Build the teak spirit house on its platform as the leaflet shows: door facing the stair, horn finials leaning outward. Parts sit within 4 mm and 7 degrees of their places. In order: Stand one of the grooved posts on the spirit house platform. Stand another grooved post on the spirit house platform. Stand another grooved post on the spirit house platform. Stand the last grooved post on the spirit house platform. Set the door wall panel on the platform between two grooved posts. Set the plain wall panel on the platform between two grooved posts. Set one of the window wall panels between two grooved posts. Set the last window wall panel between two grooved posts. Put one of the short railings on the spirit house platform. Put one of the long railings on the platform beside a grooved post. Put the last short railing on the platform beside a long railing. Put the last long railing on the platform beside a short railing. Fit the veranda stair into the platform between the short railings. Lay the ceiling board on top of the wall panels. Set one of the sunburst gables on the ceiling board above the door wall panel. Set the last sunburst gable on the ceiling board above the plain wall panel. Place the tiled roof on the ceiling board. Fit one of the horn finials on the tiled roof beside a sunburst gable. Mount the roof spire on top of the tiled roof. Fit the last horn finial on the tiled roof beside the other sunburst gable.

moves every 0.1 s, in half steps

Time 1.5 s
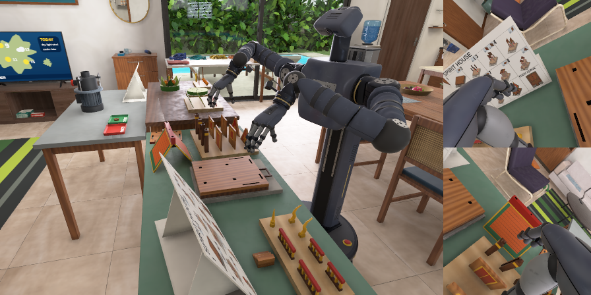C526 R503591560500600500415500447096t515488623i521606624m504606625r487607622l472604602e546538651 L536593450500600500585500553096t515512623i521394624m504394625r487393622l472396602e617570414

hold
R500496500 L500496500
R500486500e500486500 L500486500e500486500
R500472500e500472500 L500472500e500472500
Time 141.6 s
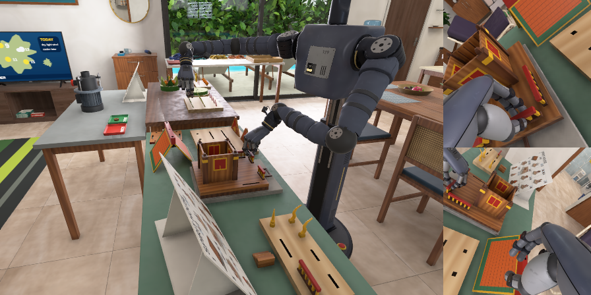C526 R463581564500600499508499400023t515528624i524565625m506565625r490540566l478539559e520533635 L535634509498600502596502528004t514463625i524444626m505443625r490457556l478458550e599586444

L500510500
L500506500t502483494i498510496m500507497
Lt500494498i499504499m500503499
Lt500501500i500499500m500499500
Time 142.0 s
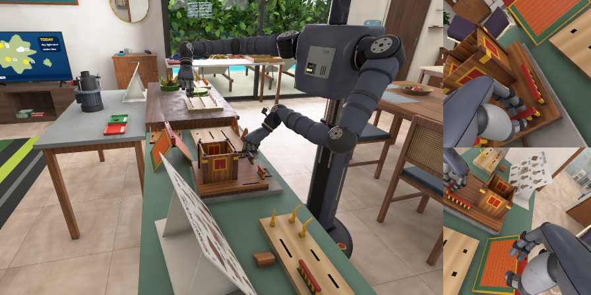C526 R463581564500600499508499400023t515528624i524565625m506565625r490540566l478539559e520533635 L535635509498600502596502528005t514463625i524444626m505443625r490457556l478458550e599587444

Lt500502500i500498500m500498500
Lt500503500i500496500m500497500
L502502499t500504500i500496500m500496500
Lt501509500i500490500m500491500r500500503l500502504
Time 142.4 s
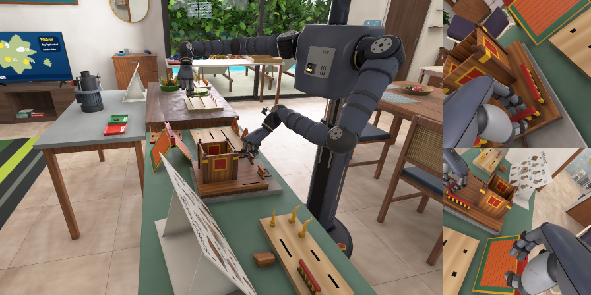C526 R463581564500600499508499400023t515528624i524565625m506565625r490540566l478539559e520533635 L535635509498600502596501528012t514467625i524440626m505439625r490457556l478458550e600587444

L500500500t501507500i500492500m500494500r500501504l500501503
Li500495500m501496500r500502507l501502506
Lr500501504l501501502
Lt501500500r500500504l501502503
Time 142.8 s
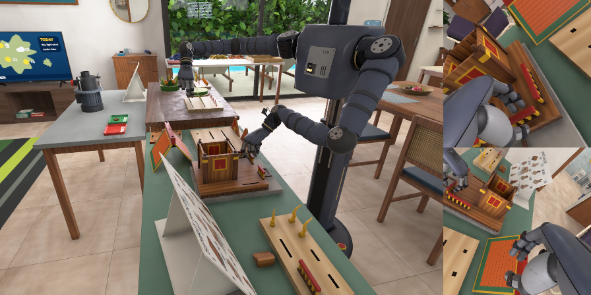C526 R463581564500600499508499400023t515528624i524565625m506565625r490540566l478539559e520533635 L535635509498600502596501528025t514474625i524433626m506433625r490459562l478461556e600587444

Lr500500502l501501503
L500496500r500500502
L501480497r500500502
L501462491r500500502
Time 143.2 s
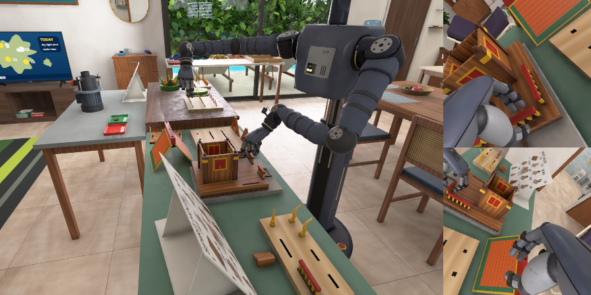C526 R463581564500600499508499400023t515528624i524565625m506565625r490540566l478539559e520533635 L535635509498600502596501528025t515473625i524433626m506433625r490459564l479462558e599586444

L506454466l500499501e502476465
L511456436499500498500r500501501
L513462410497500499500
L516472398496502500500
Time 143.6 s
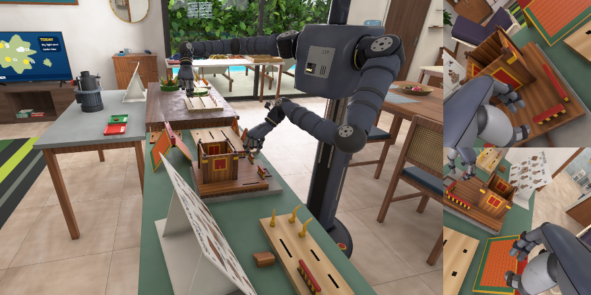C526 R463581564500600499508499400023t515528624i524565625m506565625r490540566l478539559e520533635 L537624497498600501596501528025t515473625i524433626m506433625r490460566l479461559e603581434

L518480393495502498500e551456426
L516484394495500498500e555452429
L516486394495500498500e562452437
L516490394495500498500e566452443
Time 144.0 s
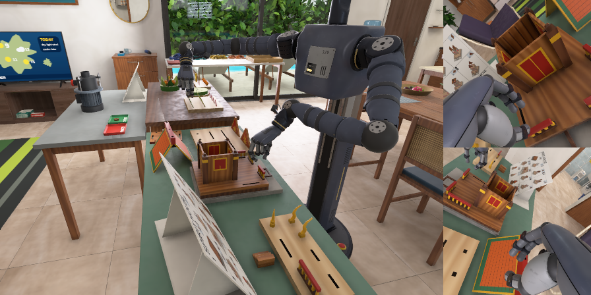C526 R463581564500600499508499400023t515528624i524565625m506565625r490540566l478539559e520533635 L540621474500600497596501528025t515473625i524433626m506433625r490460566l479461560e615571419

L517492391496500500500e569452449
L517494391496502500500e569452455
L518498393495502498500e565452463
L515498392495500498500
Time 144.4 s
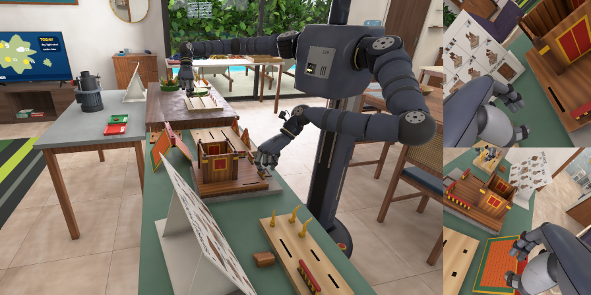C526 R463581564500600499508499400023t515528624i524565625m506565625r490540566l478539559e520533635 L544620451501600493596501527025t515473625i524433626m506433625r490460566l479461560e629561409

L517500391495500498500
L517500391496500500500
L517502391496500500500
L518504393495500498500
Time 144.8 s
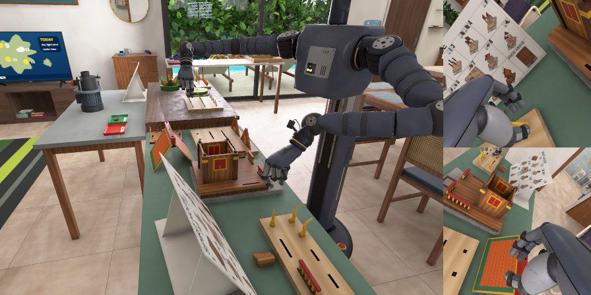C526 R463581564500600499508499400023t515528624i524565625m506565625r490540566l478539559e520533635 L547620428502599490596501526025t515473625i524433626m506433625r490460566l479461560e642553405

L518506393493500498500e535466491
L515506392
L515508392496502500500
L518510393496502500500
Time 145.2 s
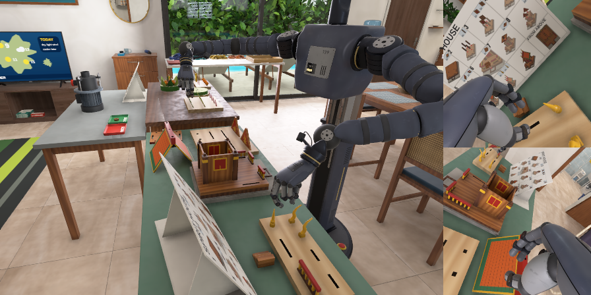C526 R463581564500600499508499400023t515528624i524565625m506565625r490540566l478539559e520533635 L551621405503599487597501526025t515473625i524433626m506433625r490460566l479461560e648547404

L518514393493500498500
L516516394
L516520394496500500500
L517524396494500500500
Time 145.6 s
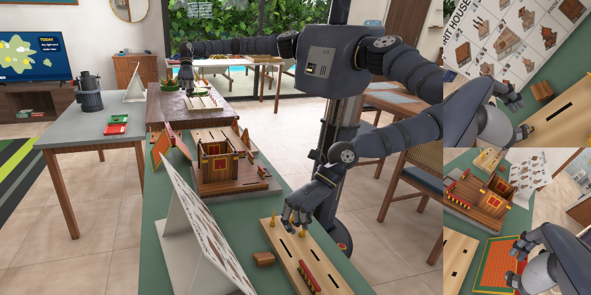C526 R463581564500600499508499400023t515528624i524565625m506565625r490540566l478539559e520533635 L554625382504599483597501525025t515473625i524433626m506433625r490460566l479461560e649545403

L516532405
L512536419496502500500e471504498
L508538442
L504534464497500499500
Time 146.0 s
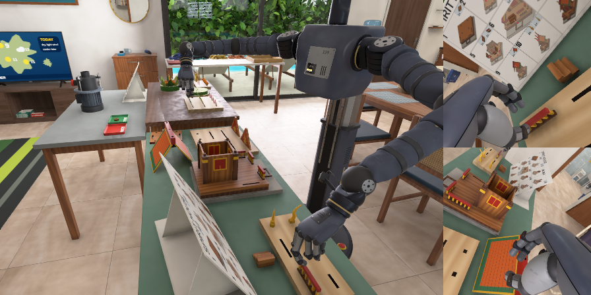C526 R463581564500600499508499400023t515528624i524565625m506565625r490540566l478539559e520533635 L557632364504598480597501525025t515473625i524433626m506433625r490460566l479461560e644546403

L503524486
hold
L502500499
hold
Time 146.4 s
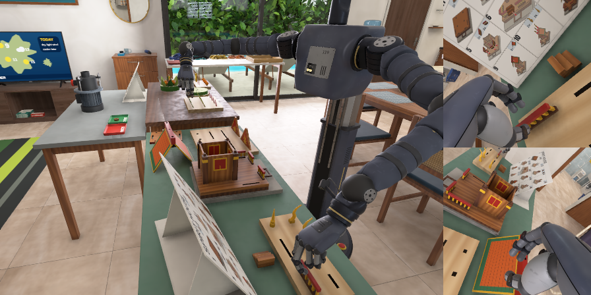C526 R463581564500600499508499400023t515528624i524565625m506565625r490540566l478539559e520533635 L557635362504598480597501525025t515473625i524433626m506433625r490460566l479461560e642548403

L500502500
L500516500
L502530499
L502532499
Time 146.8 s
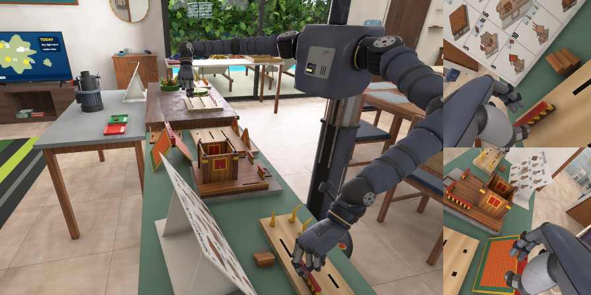C526 R463581564500600499508499400023t515528624i524565625m506565625r490540566l478539559e520533635 L558638362504598480597501525025t515473625i524433626m506433625r490460566l479461560e641549404

L500526500
L500514500
hold
hold
Lt500495500i500507500m500504500
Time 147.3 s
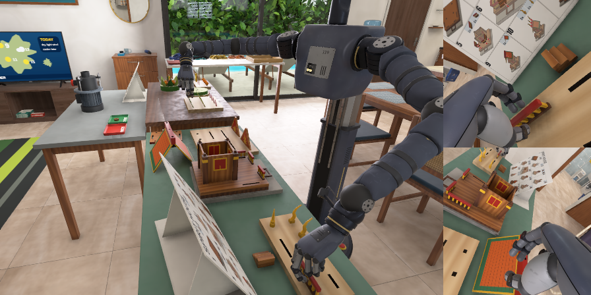C526 R463581564500600499508499400023t515528624i524565625m506565625r490540566l478539559e520533635 L558642362504598480597501525025t515473625i524433626m506433625r490460566l479461560e640551404

Lt500494500m500505500
Lt500494500i500508499m500505500
Lt500494500i500508499m500505500
Lt500495500i500507500m500505500
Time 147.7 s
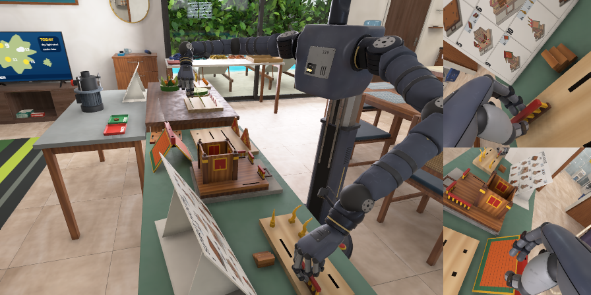C526 R463581564500600499508499400023t515528624i524565625m506565625r490540566l478539559e520533635 L558642362504598480597501525011t515467625i524442625m506439625r490460566l479461560e640551404

Lt500494500m500505500
Lt500499500i499500500m500505500
Lt500500499i499500499m500505500
Lt500492498i499506498m500502499
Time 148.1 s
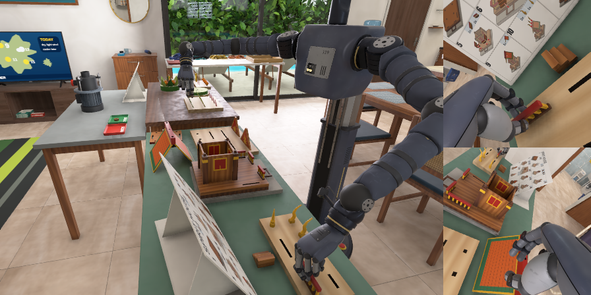C526 R463581564500600499508499400023t515528624i524565625m506565625r490540566l478539559e520533635 L558642362504598480597501525008t515466625i524443626m507444626r490460566l479461560e640551404

Lt501483495i498510497m499504497r500500498l500500498
Lt502475491i498513496m499507495r500500497
Lt502475490i497514495m499510495l501500497
L500498500r500500497
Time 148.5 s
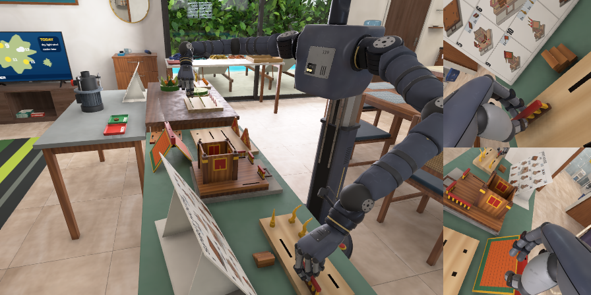C526 R463581564500600499508499400023t515528624i524565625m506565625r490540566l478539559e520533635 L558642362504598480597501525005t515464625i525444626m506444625r490460564l479461558e640551404

L500486500i496515494r500500497l501499498
L501472502l500500498
L500454504r500500497l500500498
L498440511500504500500
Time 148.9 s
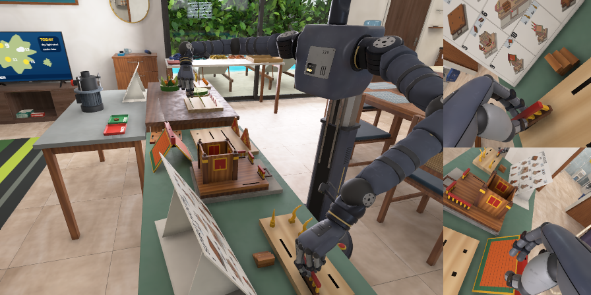C526 R463581564500600499508499400023t515528624i524565625m506565625r490540566l478539559e520533635 L558638363504598480597501525004t515464625i526445626m506444625r490460561l479460555e642548404

L492430535500514500500t504476491r500499497l500499498
L487430556500524500500
L483440570500530500500
L481452575502534499500r500499498l500499498
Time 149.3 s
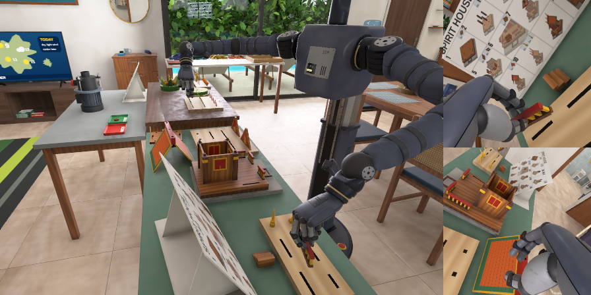C526 R463581564500600499508499400023t515528624i524565625m506565625r490540566l478539559e520533635 L555622373501598479599501510004t514464625i526446626m506443626r490459558l479459553e649542403

L480464578502538499500e508480497
L480470578500538500500e501484497
L480476580500538500500t505476490i495514494r499499499
L481480582502538499500
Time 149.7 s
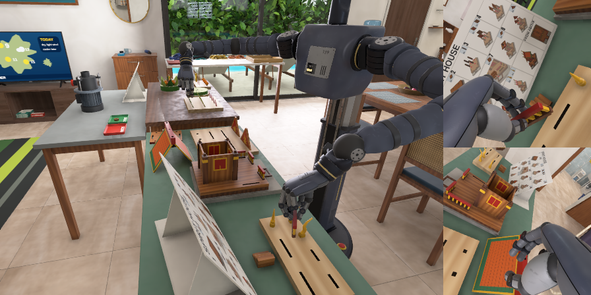C526 R463581564500600499508499400023t515528624i524565625m506565625r490540566l478539559e520533635 L551616390496598479598501483004t514464625i525446626m506443626r490458556l478459551e650539402

L481484582502538499500
L479486580500538500500
L479490580500538500500
L479492580500536500500
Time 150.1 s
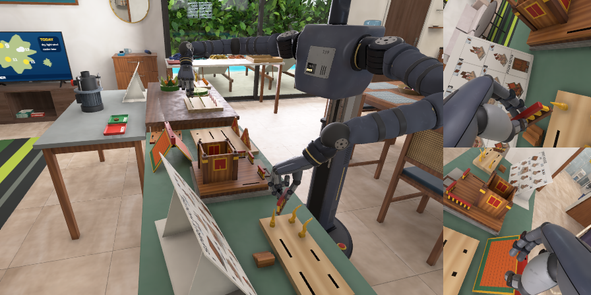C526 R463581564500600499508499400023t515528624i524565625m506565625r490540566l478539559e520533635 L546613407490598481590500456004t515464625i525446626m506443626r490458556l478459551e647540402

L481496582502536499500e470504498
L481498582502538499500e468506499
L480500580500538500500e464508501
L479502580500536500500t506476491i496515494r500499499e458512503
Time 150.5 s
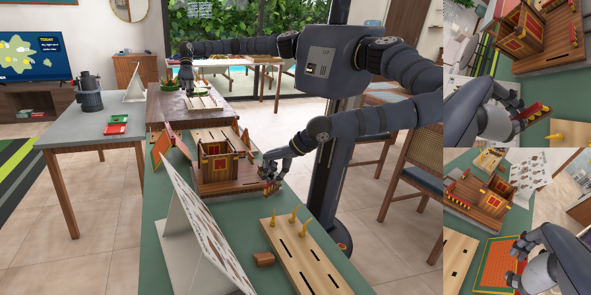C526 R463581564500600499508499400023t515528624i524565625m506565625r490540566l478539559e520533635 L542612424486598484574500433004t515464625i525446626m506443626r490458556l478459551e640541402

L479504582500536500500e455514504
L481508582502538499500e449514506
L480512580500538500500e448518509
L480516578500536500500e443520513
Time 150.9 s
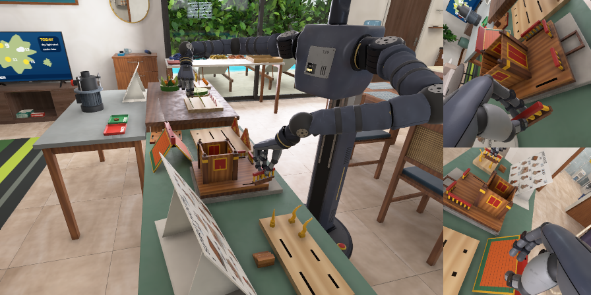C526 R463581564500600499508499400023t515528624i524565625m506565625r490540566l478539559e520533635 L538613440483598488556500417004t515464625i525446626m506444625r490457556l478459551e629544403

L480522578500536500500
L479528576500536500500
L482540573502530499500
L485548563500524500500
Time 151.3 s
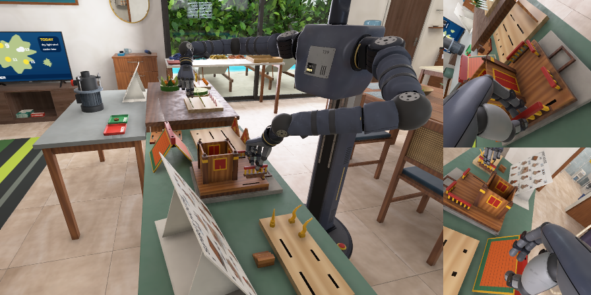C526 R463581564500600499508499400023t515528624i524565625m506565625r490540566l478539559e520533635 L533620458480598494530500405004t515464625i525446626m506444625r490457556l478459551e617551408

L490550542500514500500
L495542521500506500500
L500526506
Lt506476491i495516493
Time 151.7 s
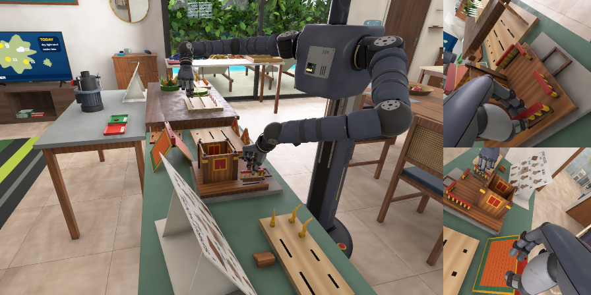C526 R463581564500600499508499400023t515528624i524565625m506565625r490540566l478539559e520533635 L532629464480598495524500403004t515464625i525446626m506444625r490457556l478459551e612556411

hold
hold
L498502501502496499500
L498504501504492499500
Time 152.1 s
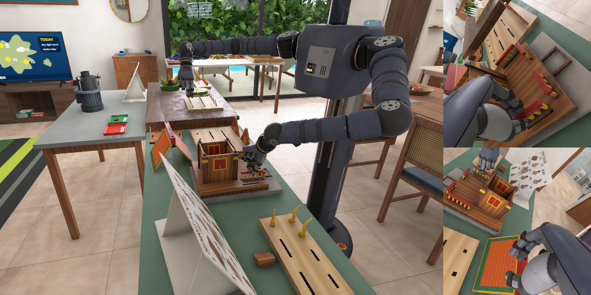C526 R463581564500600499508499400023t515528624i524565625m506565625r490540566l478539559e520533635 L532629464480598495525500403004t516464625i523445626m506445625r490457556l478459551e612556411

L499506503506490498500
L501506502506490498500
L500506500
L500506500
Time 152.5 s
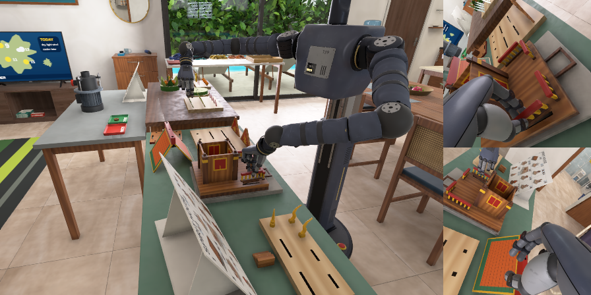C526 R463581564500600499508499400023t515528624i524565625m506565625r490540566l478539559e520533635 L532630465482598497531503405004t516464625i523445626m506445625r490457556l478459551e613558412

L500506500
L500506500t504476491m500508496
L500508500
L500512500
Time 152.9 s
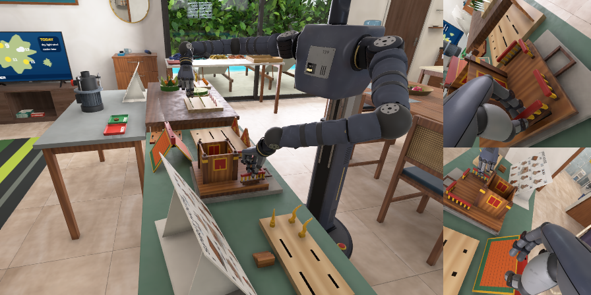C526 R463581564500600499508499400023t515528624i524565625m506565625r490540566l478539559e520533635 L531631465482598497531503405004t516464625i523445626m507445625r490457556l478459551e613558412

hold
hold
hold
L501500497e499492496
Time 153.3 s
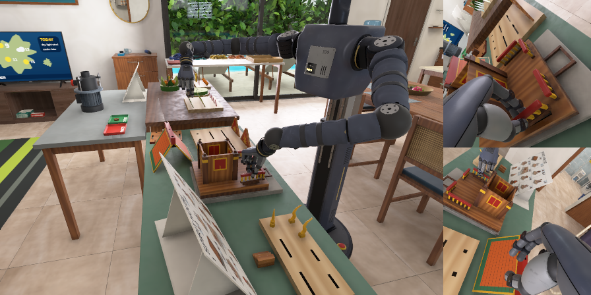C526 R463581564500600499508499400023t515528624i524565625m506565625r490540566l478539559e520533635 L531632465482598498531503405004t515464625i523445626m507445625r490457556l478459551e612559412

L501492497
L500488500
L500484500
hold
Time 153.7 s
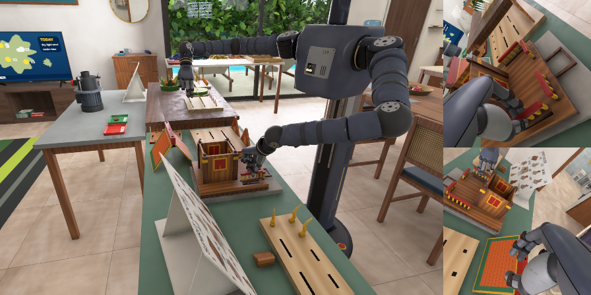C526 R463581564500600499508499400023t515528624i524565625m506565625r490540566l478539559e520533635 L531630465482598497531503405004t515465625i523445626m507445625r490457556l478459551e612557411

hold
hold
L500500500499504498500
L501502502499508496500
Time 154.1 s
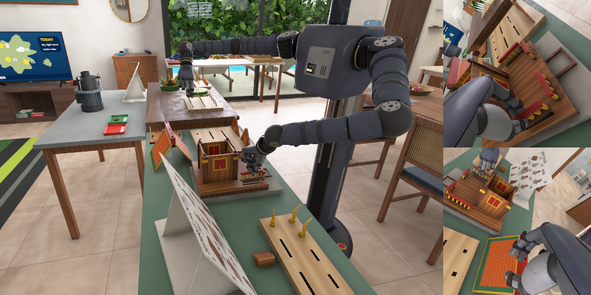C526 R463581564500600499508499400023t515528624i524565625m506565625r490540566l478539559e520533635 L532629465482598497530503405004t515465625i523445626m507445625r490457556l478459551e612556411

L499502503499510496500
L499504503499510496500
L500504500499506496500
L500506500
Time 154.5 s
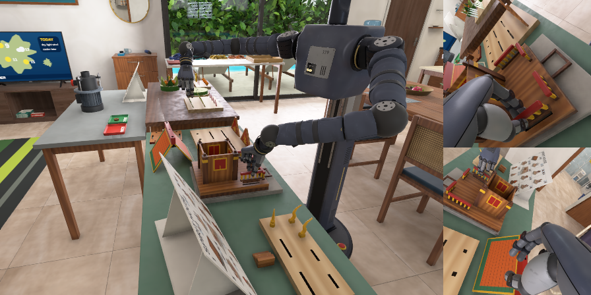C526 R463581564500600499508499400023t515528624i524565625m506565625r490540566l478539559e520533635 L531630465485599497524501403004t515465625i523445626m507445625r490457556l478459551e610557413

L502506499
L502506499
L500508500
L500512500
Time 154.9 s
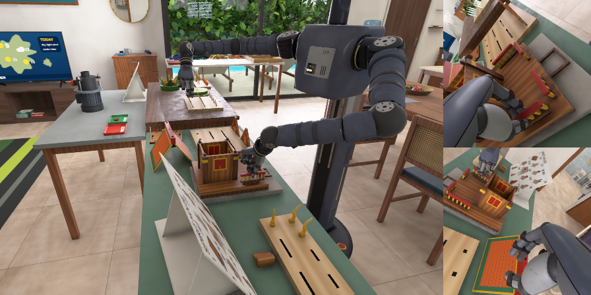C526 R463581564500600499508499400023t515528624i524565625m506565625r490540566l478539559e520533635 L532632465485599497524501403004t515465625i523445626m507445625r490457556l478459551e609558413

hold
L500504500
L500500500
hold
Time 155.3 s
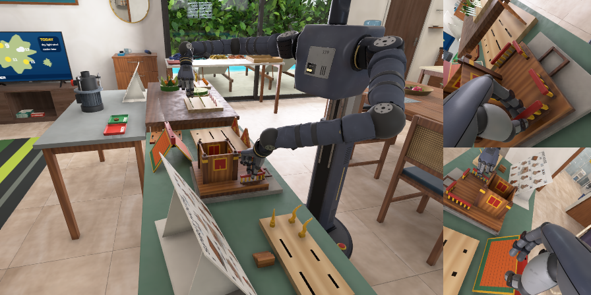C526 R463581564500600499508499400023t515528624i524565625m506565625r490540566l478539559e520533635 L531633465485599497524501403004t515465625i523445626m507445625r490457556l478459551e609558413

hold
Lt503476491i498516493m498507496
L500502500
L500508500
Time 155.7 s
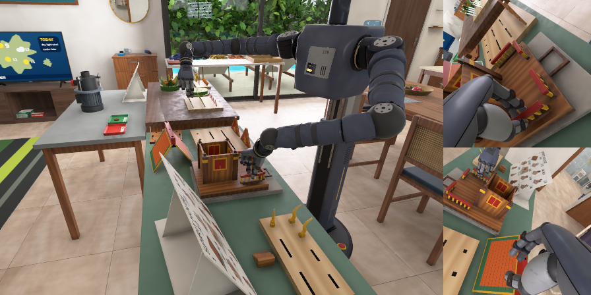C526 R463581564500600499508499400023t515528624i524565625m506565625r490540566l478539559e520533635 L531633465485599497524501403004t515465625i526446626m506445625r490457556l478459551e609558413

L502512499
L502510499
Lt501488496i496508497m500503498
Lt499500500i499500500m500500501
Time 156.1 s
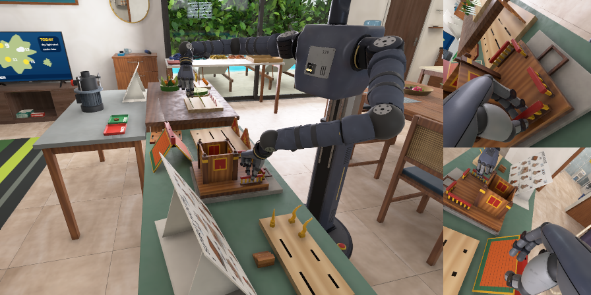C526 R463581564500600499508499400023t515528624i524565625m506565625r490540566l478539559e520533635 L531635465485599497524501403005t516465625i526446626m505445625r490457556l478459551e609559414

Lt500502500i500499500m500499500
L500502500t500503500i501497500m500497500
Lt500503499i501496499m500496499
Lt500506499i502487500m500492500r500501502l500501502
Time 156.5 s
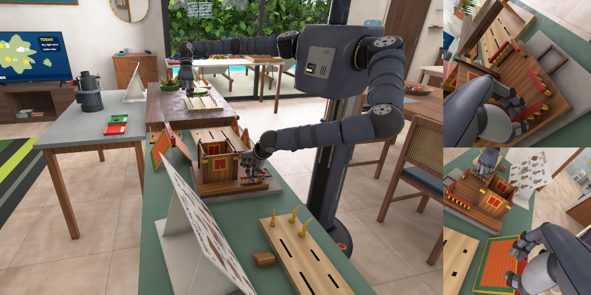C526 R463581564500600499508499400023t515528624i524565625m506565625r490540566l478539559e520533635 L532635465485599497524501403010t515468625i526444626m505443625r490457556l478459551e609559414

Lt500506499i499489499m500491500r500502506l501503503
Li498493500m501494501r500501504l501502505
Lt500502500i497498500r500501503l500501503
Li498500500r500501505l500500502
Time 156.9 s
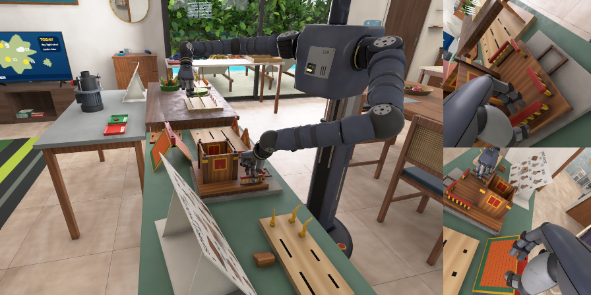C526 R463581564500600499508499400023t515528624i524565625m506565625r490540566l478539559e520533635 L531635465485599497524501403026t515474624i525433626m506434625r490459560l479461555e609559414

L500490500t500499500r500501505l500500502
L501470497t500499500
L501456487500492500500t500507500i500492500m500491500l501500502
L502454470500480500500t500511500i500489500m500488500r500500501l501500502e523466476
